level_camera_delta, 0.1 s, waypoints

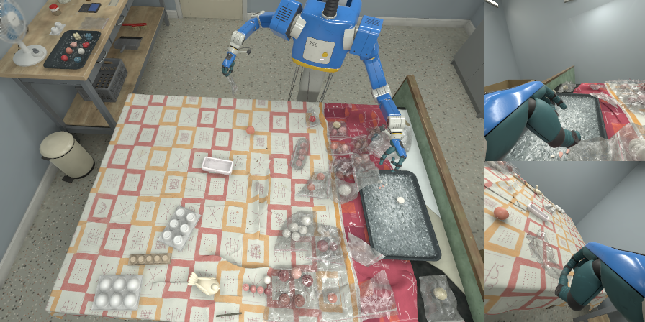R -97 1169 1314, -10 98 -14, -58 -17 -80, 0, tips 18 39 105, 19 51 109, 7 45 63. L 709 1158 654, -44 74 -51, -51 26 82, 33, tips 15 -14 124, 16 -80 125, 6 -44 74. Base. Camera 2072, -1 86 51, 100 1 0

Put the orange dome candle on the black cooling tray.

R500499500500499500500t503518488i504482486m500500500 L416481556500526475501t500500500i500499500m500500498 B500500500
